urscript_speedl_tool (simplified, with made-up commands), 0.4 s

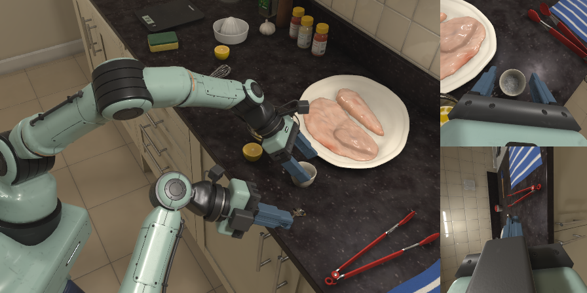R 119 681 491, 92 38 2, -35 87 -34, 1. L 201 754 699, 66 71 -24, -33 0 -94, 71. Camera 1722, 0 70 71, 100 0 0

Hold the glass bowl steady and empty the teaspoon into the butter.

right: speedl(in_tool([0.001, 0.000, 0.000, 0.00, 0.00, 0.00]), a=5)
right: rq_move(255)
left: speedl(in_tool([-0.031, -0.153, -0.133, 0.16, -0.02, -0.37]), a=5)
left: rq_move(110)
